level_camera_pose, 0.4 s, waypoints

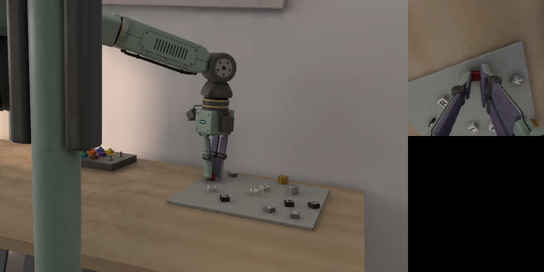R 34 273 1063, 0 100 0, 67 0 74, 14. Base. Camera 1027, 1 18 98, 100 -6 0
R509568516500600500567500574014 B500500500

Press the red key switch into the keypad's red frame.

R503559519500600500565500576000
